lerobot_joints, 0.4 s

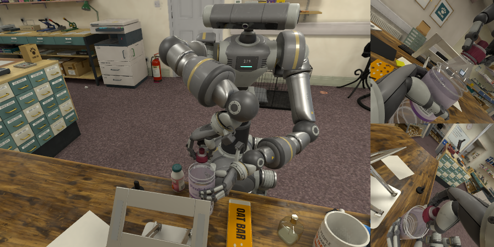R joints 124 16 -120 71 -80 108 -25, 651 -154 244, 1 -1 -100, -31 -95 0, 26, tips 3 20 103, 20 56 104, 7 60 105, -8 36 48, -18 35 43. L joints 51 14 -57 85 13 -12 108, 649 -150 133, 9 -99 -13, -100 -9 0, 75, tips 13 8 104, 18 -79 106, 4 -79 106, -10 -79 102, -23 -76 91. Torso joints 216. Camera 1120 -116 650, -84 -15 -53, -15 99 -4
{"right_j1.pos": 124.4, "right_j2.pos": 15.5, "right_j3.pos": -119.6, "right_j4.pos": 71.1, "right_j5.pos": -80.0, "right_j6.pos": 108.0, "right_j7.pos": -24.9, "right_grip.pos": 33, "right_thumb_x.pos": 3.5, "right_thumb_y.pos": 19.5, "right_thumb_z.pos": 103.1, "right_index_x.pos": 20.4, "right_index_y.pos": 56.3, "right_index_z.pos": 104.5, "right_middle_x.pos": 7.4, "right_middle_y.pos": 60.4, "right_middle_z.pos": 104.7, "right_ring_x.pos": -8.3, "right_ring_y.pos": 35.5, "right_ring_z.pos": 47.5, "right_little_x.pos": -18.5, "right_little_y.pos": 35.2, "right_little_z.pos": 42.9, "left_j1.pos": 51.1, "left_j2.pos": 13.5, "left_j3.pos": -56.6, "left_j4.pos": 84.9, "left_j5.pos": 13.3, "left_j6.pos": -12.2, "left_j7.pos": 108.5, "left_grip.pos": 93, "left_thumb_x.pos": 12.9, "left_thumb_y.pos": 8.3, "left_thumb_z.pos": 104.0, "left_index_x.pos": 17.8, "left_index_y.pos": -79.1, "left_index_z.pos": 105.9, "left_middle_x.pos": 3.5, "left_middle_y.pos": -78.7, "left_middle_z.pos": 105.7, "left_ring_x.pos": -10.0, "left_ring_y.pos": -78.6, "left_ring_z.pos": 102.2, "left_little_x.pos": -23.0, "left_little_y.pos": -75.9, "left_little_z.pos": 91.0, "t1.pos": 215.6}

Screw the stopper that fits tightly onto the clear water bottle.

{"right_j1.pos": 122.9, "right_j2.pos": 14.7, "right_j3.pos": -119.0, "right_j4.pos": 66.6, "right_j5.pos": -76.5, "right_j6.pos": 110.2, "right_j7.pos": -19.8, "right_grip.pos": 14, "right_thumb_x.pos": 24.0, "right_thumb_y.pos": 57.7, "right_thumb_z.pos": 84.1, "right_index_x.pos": 17.3, "right_index_y.pos": 38.5, "right_index_z.pos": 97.9, "right_middle_x.pos": 4.4, "right_middle_y.pos": 38.8, "right_middle_z.pos": 96.3, "right_ring_x.pos": -8.4, "right_ring_y.pos": 35.9, "right_ring_z.pos": 47.1, "right_little_x.pos": -18.2, "right_little_y.pos": 35.3, "right_little_z.pos": 42.8, "left_j1.pos": 50.9, "left_j2.pos": 13.3, "left_j3.pos": -56.2, "left_j4.pos": 84.9, "left_j5.pos": 13.0, "left_j6.pos": -12.6, "left_j7.pos": 108.4, "left_grip.pos": 74, "left_thumb_x.pos": 10.9, "left_thumb_y.pos": -1.9, "left_thumb_z.pos": 105.9, "left_index_x.pos": 17.5, "left_index_y.pos": -77.1, "left_index_z.pos": 106.6, "left_middle_x.pos": 3.2, "left_middle_y.pos": -72.0, "left_middle_z.pos": 105.5, "left_ring_x.pos": -9.5, "left_ring_y.pos": -75.3, "left_ring_z.pos": 102.5, "left_little_x.pos": -23.0, "left_little_y.pos": -76.1, "left_little_z.pos": 91.9, "t1.pos": 215.2}
